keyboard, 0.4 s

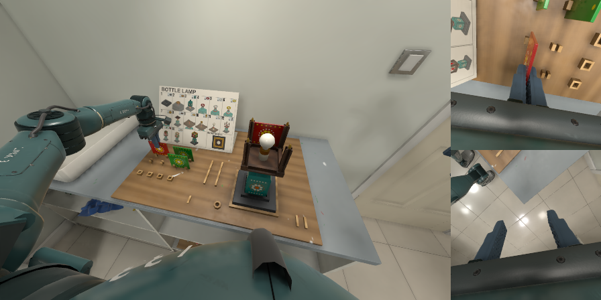R 425 201 184, -1 100 0, 64 0 77, 63. L -325 474 546, 0 100 0, -21 0 -98, 3. Base. Head 12 43. Camera 565, 0 68 73, 100 0 0

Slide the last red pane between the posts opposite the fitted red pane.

L> d18 r63 s10 x3
